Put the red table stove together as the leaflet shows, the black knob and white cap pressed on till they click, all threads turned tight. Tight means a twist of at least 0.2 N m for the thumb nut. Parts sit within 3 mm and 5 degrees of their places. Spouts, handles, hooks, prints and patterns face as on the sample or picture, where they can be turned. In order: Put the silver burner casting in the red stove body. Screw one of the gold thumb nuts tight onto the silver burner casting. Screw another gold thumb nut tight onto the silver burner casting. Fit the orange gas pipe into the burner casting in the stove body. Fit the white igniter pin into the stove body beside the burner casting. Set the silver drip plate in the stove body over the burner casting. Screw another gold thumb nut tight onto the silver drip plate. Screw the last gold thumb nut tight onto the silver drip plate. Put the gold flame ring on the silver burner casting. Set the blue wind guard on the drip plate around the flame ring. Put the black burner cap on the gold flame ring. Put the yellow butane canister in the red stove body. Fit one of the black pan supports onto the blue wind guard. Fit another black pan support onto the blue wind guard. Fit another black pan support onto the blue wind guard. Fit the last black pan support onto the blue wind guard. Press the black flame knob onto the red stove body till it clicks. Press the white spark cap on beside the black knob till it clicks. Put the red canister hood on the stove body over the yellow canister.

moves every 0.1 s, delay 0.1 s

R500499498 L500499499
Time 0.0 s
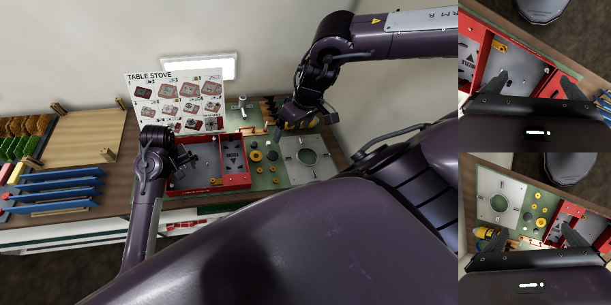C559 R549620340500600500414500449110e605522300 L454651317500600500414500449110e450621230 E470558

B502500505
B507501518
L499500499 B514503534
B521504549
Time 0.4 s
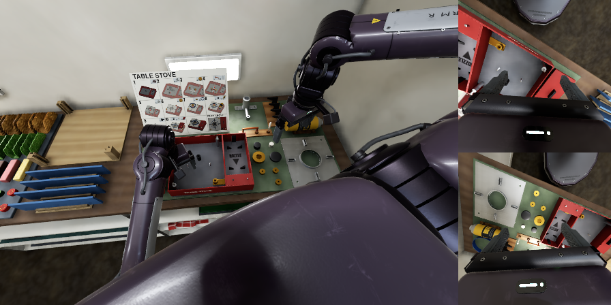C558 R548620340500600500414500449110e605523299 L454651318500600500414500449110e449621231 E470558

B526505559
B527506564
B527507565
B525506560
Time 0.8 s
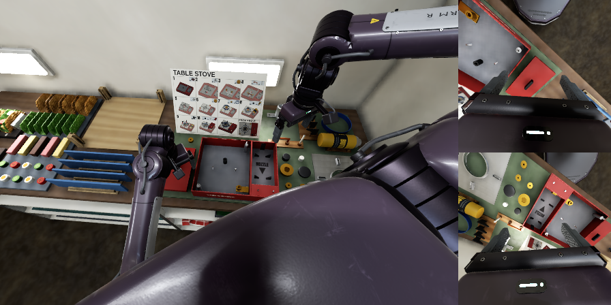C559 R548620340500600499414500449110e608523296 L454651317500600500414500449110e451621230 E470558

B521504551
B515503537
B508502521
hold
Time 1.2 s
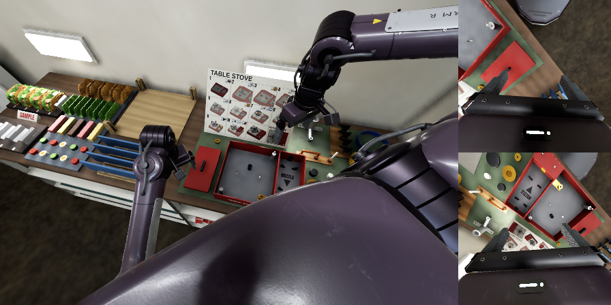C559 R549620339500600499414500449110e607522298 L455651317500600500414500449110e452621229 E470558

hold
hold
hold
hold
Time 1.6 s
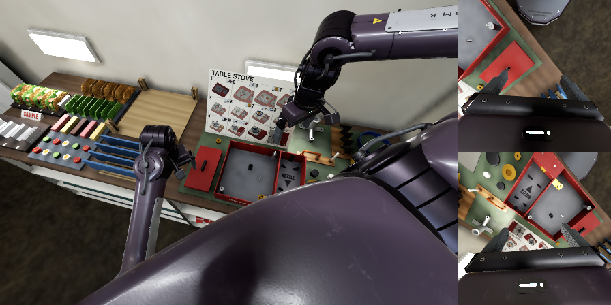C558 R549620340500600500414500449110e604522300 L454651318500600500414500449110e449621230 E470558

hold
hold
hold
hold
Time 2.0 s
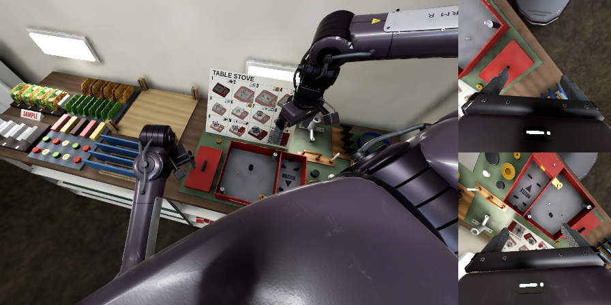C559 R549620340500600500414500449110e605522300 L455651317500600500414500449110e450621230 E470558

hold
hold
L497501499
L493502500501501501500
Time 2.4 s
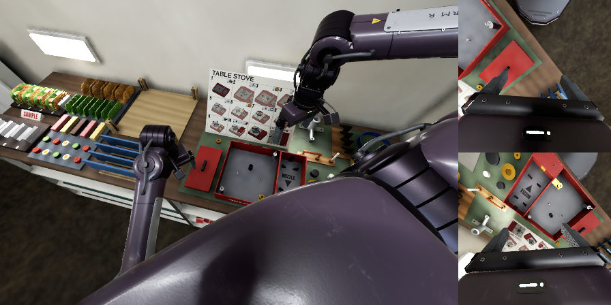C559 R549620340500600500414500449110e604522300 L454651318500600500414500449110e450621230 E470558

L488504500503502503500
L482505500504502504500
L478507499504502505500
L473508500504503506500
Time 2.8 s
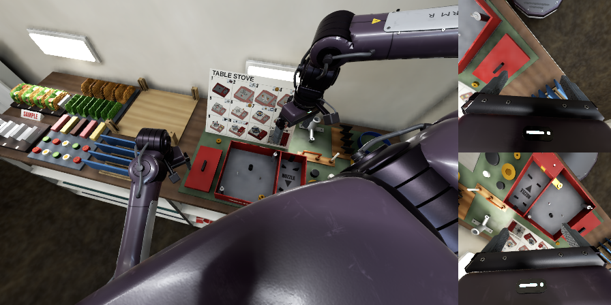C559 R549620340500600500414500449110e604522300 L448653318495600504413498451110e447621228 E470558

L469509500505505507500
L465509500506506508500
L461508499507507509500
L458507499507508510500
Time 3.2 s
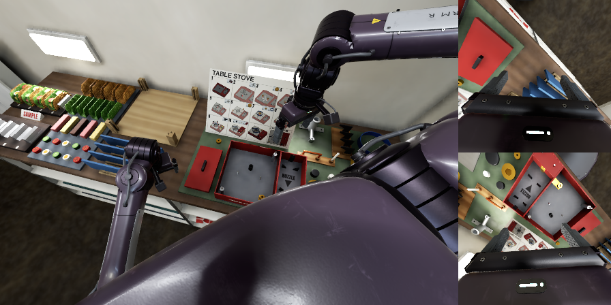C559 R549620340500600500414500449110e605522300 L434658319485598513410491458110e439622224 E470558

L455506498507509511500
L453504497507510511500
L452501495507512512500
L452498494506514512500e467491479
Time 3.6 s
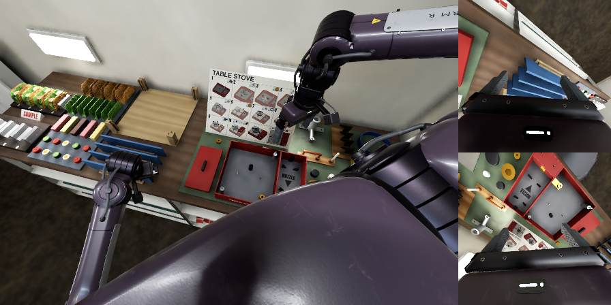C559 R549620340500600500414500449110e605522300 L414660318472592526407480470110e428621215 E470558

L453496493505515512500e466487479
L454493491505517512500e466484476
L457492489503518512500e467481474
L460489487502519512500e468478475
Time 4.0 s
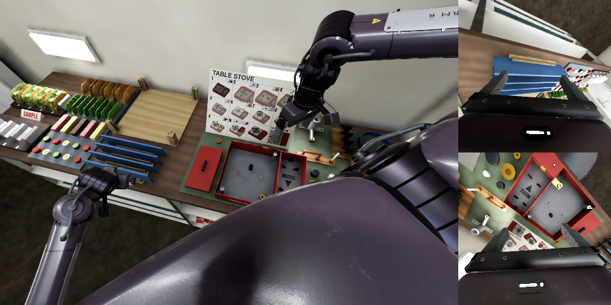C559 R549620340500600500414500449110e605522300 L394658315463584541407463491110e413616204 E470558

L464487485501520512500e468474474
L468486482500522511500e469471474
L471485479498522510500e471467475
L475485477496522509500e473463477
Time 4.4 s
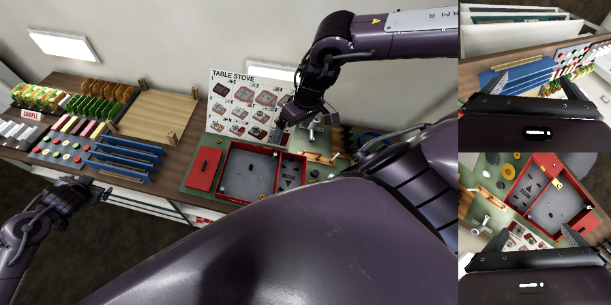C559 R549620340500600500414500449110e605522300 L380653310463577552415449516110e399604192 E470558

L478484474494523509500e475460478
L480483471493523508500e478458479
L482482469492522507500e482457481
L483479468491522507500e485455484
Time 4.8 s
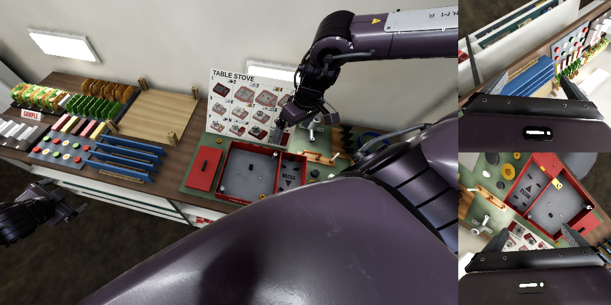C559 R549620340500600500414500449110e605522300 L369645297473578557437441551110e388586182 E470558

L484478466489522507500e487452486
L485476465489521506500
L487475465489520506500
L489473465488519505500
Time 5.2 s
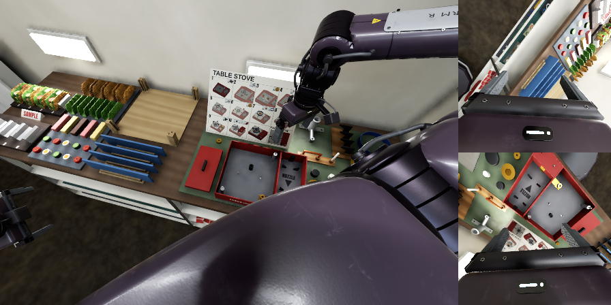C558 R549620340500600500414500449110e605522301 L362635283483584551465447577110e382564175 E470558

L492472466488518504500
L494471466488516503500
L497471466488515502500e506459497
L499471467488514501500e508459498
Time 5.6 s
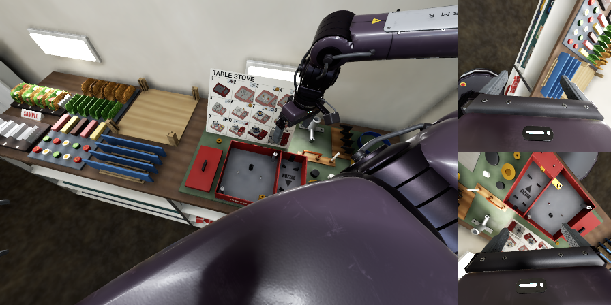C558 R549620340500600500414500449110e605522301 L358623268490592538490461591110e383543171 E470558

L502472469488513501500e509462501
L504472472489511501500e510465503
L505473473490510500500e512467504
L505474475490509499500e512469505
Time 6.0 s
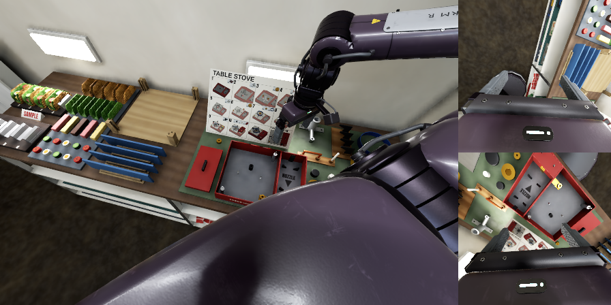C558 R549620340500600500414500449110e605522301 L359611255494597523508477597110e387525171 E470558

L506476477490507499500e512471507
L507478480491506499500e512474507
L507480483493506499500e511477507
L507482485494504498500e510480507
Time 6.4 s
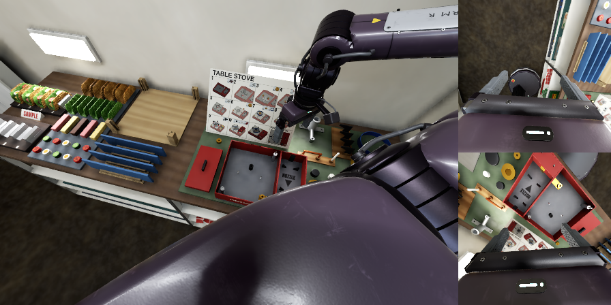C558 R549620340500600500414500449110e605522301 L361601246497599510519491598110e393512173 E470558

L507484486494503498500e509483507
L506487488495503499500e508487506
L505489491496502500500e507489505
L504492494497502500500e505492505
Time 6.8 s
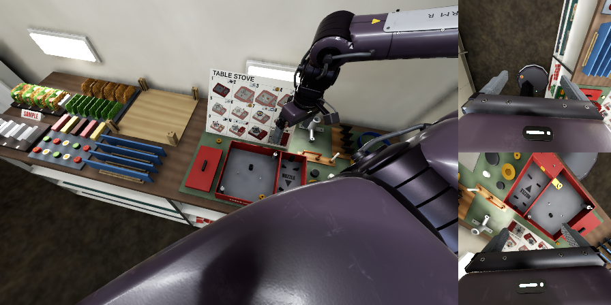C558 R549620340500600500414500449110e605522301 L364594241499600502524498597110e398504175 E470558

L503495495498501499500e502495504
L501497497
hold
hold
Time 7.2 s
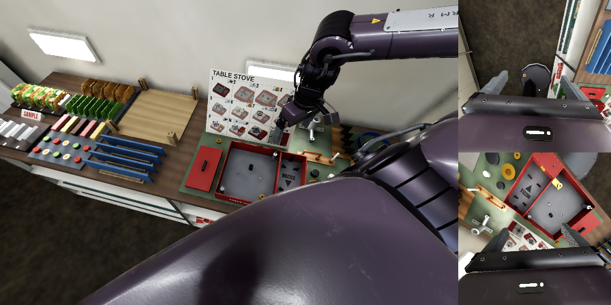C558 R549620340500600500414500449110e605522301 L365592240500600499525500597110e400502176 E470558

hold
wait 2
L502499498
hold
hold
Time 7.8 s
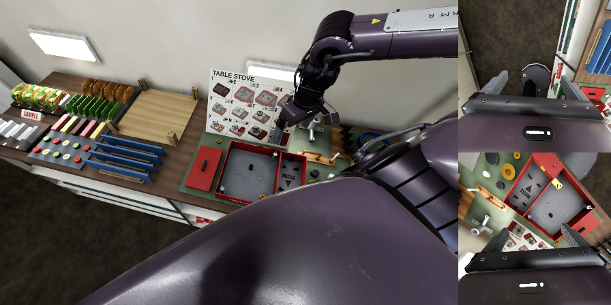C558 R549620340500600500414500449110e605522301 L365592239500600500525500597110e400502175 E470558

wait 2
L501501498
Re500502500 L501503498e500502502
L501504499e500505502
Re500504498 L500506499e499507502
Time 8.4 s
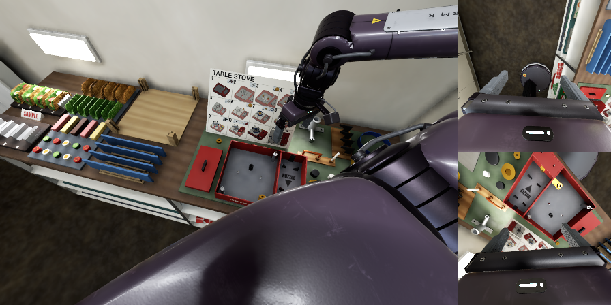C558 R549620340500600500414500449110e605522301 L365593239500600500525500597110e400502175 E470558

R501498499e499505498 L500507499e499508502
Re499506498 L501509498e499510501
Re499507497 L501511498e499511501
Re499508497 L501512499e499513502
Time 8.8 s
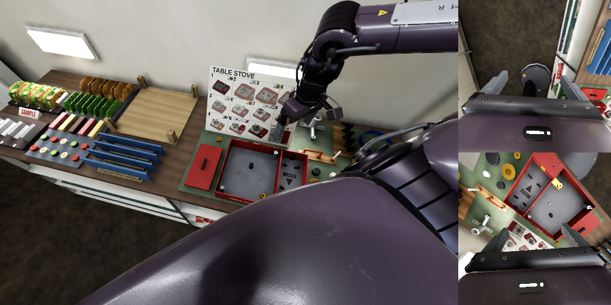C558 R549616340500600500414500449110e605520299 L365592239500600499525500597110e400502175 E470558

Re499509496 L500514499e499514502
Re499509496 L500515499e500516502
Re499510495 L501516499e500517502
Re498511495 L501517499e500518501
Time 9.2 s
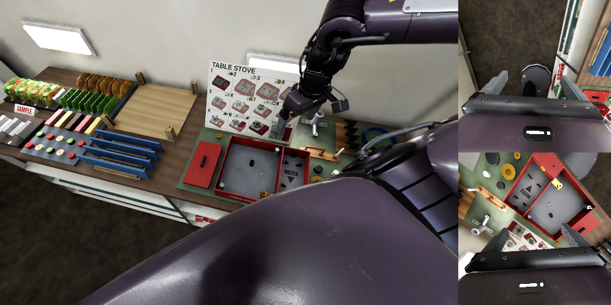C558 R549609340500600500414500449110e605518297 L365593239500600500525500597110e400502175 E470558

Re498511495 L501518499e499519501
Re498512495 L500519499e499520501
R501499499e498512495 L500520499e499520502
Re497512495 L501521499e499520501
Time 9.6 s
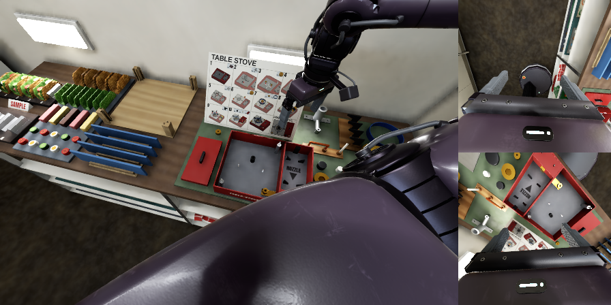C558 R549601340500600500414500449110e605514294 L365592239500600500525500597110e400502176 E470558

Re497512495 L501521499e499521501
Re496512495 L501521499e499522501
Re496512495 L500522499e499522501
Re496512495 L500522499e499522501
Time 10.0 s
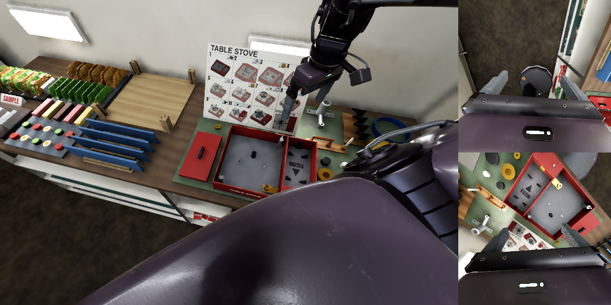C558 R549591340500600500414500449110e604511291 L365593239500600500525500597110e400502176 E470558

Re495511495 L501522498e499521501
Re495510496 L501521499e499521501
Re495510496 L501521499e498521501
Re494510496 L501520499e499520501
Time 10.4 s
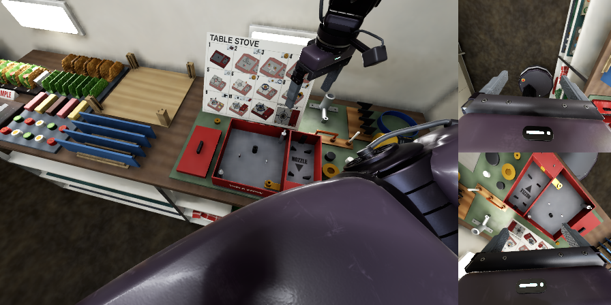C558 R549582340500600500414500449110e602507288 L365594239500600500525500597110e399502176 E470558

Re492508494 L501520499e499520502
Re491506492 L500519499e500520502
Re490506492 L500518499e500520501
Re489506492 L501517499e500519501
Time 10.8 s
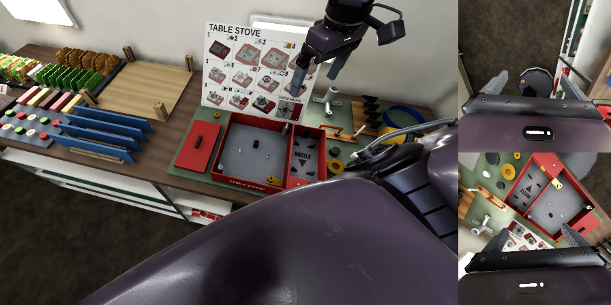C558 R549574340500600500414500449110e599503285 L365594239500600499525500597110e399503176 E470558

Re489506492 L501517499e500519501
R501500499e489506492 L501516499e501518501
Re489505492 L500514499e501516501
Re490504494 L500512499e500514501
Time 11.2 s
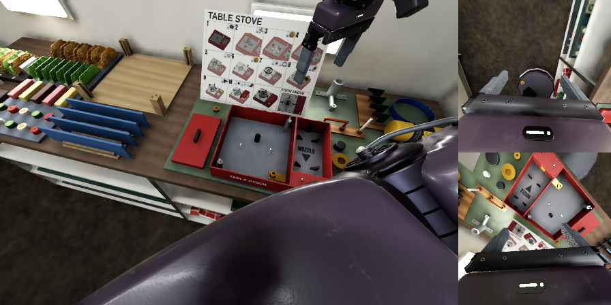C558 R549564340500600500414500449110e595496281 L365593239500600500525500597110e400502176 E470558

Re492504495 L501511499e499512501
R501501499e493503496 L501509500e499510501
Re494503497 L501508500e499508502
L501507499e499507501
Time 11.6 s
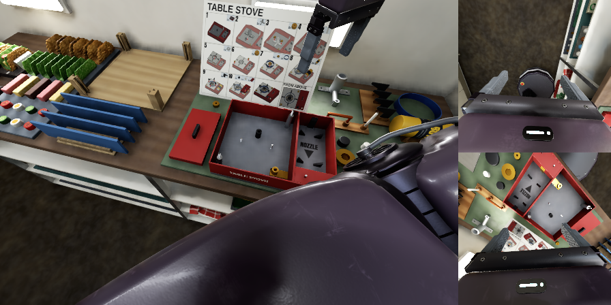C558 R549559340500600500414500449110e592492278 L365592239500600500525500597110e400502176 E470558

L501505499e499505501
L501503499e499503501
hold
hold
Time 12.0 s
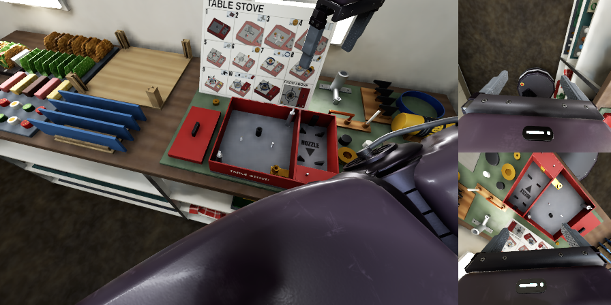C558 R549556340500600500414500449110e590491277 L365592239500600500525500597110e400502176 E470558

hold
E495487
E487464
E480444
E478441
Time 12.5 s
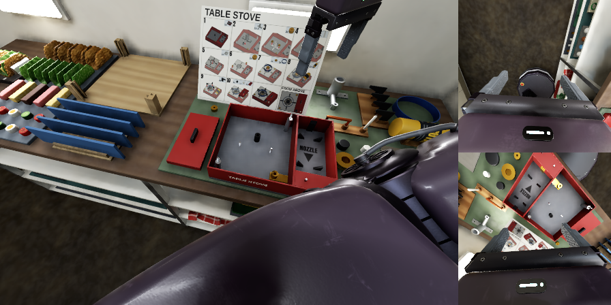C555 R547557340500600500415500448110e589492278 L365593236500600500523500597110e401503173 E468555

E485458
hold
hold
hold
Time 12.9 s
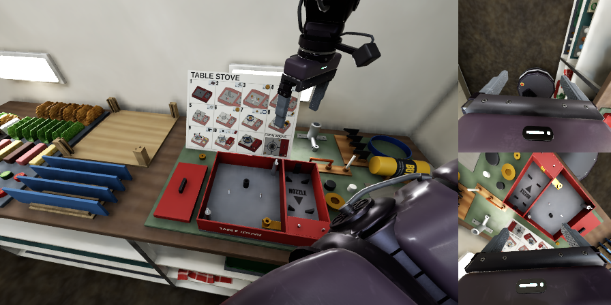C544 R539562341500600500419500442110e586496282 L365598224500600500516500599110e406507163 E464544

hold
hold
hold
R506503506500496500500e494496498
R512507514500492500500e493496500
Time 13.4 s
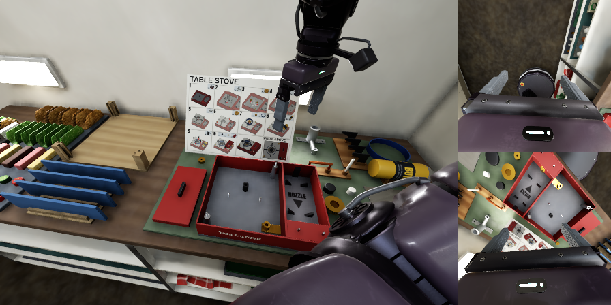C543 R539562342500600500419500441110e586496282 L365598223500600500516500599110e406507163 E464543

R519512524500487500500e494499508
R526516533500482500460
R531518538500479500460
R532519539501477500460
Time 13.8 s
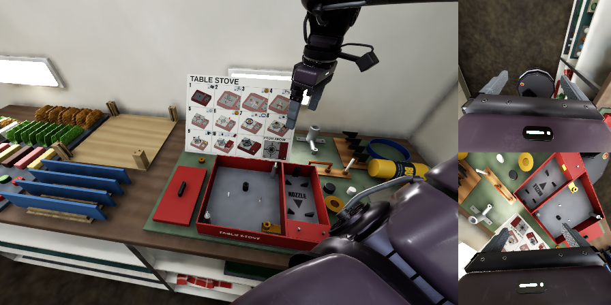C543 R548568354500600499435499424110e583495285 L365598223500600500516500599110e406507163 E464543

R531520539501477500500
R531519540501478500470
R532519540501478500500e491511531
R531519540501477500500e493516534
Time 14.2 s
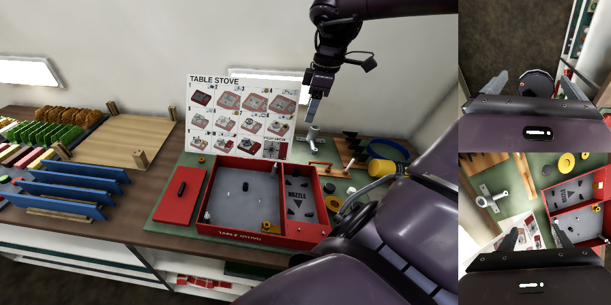C543 R559575369500600499461499408070e578496295 L365598223500600500516500599110e406507163 E464543

R531520540501477500500e490518535
R531520540501478500500
R531519539501478500500
R531519539501477500500
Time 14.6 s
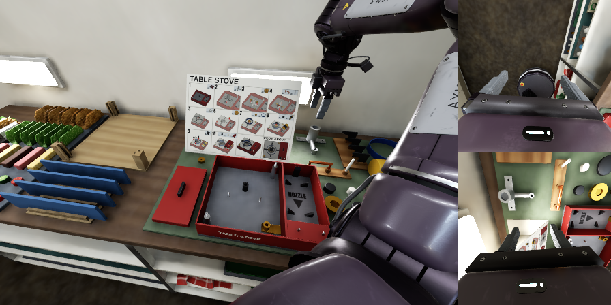C543 R575585389500600499498499400065e573504309 L365598223500600500516500599110e406507163 E464543

R529523538501478500500
R526528534501481500500
R520533525501486500500
R513536515501491500500
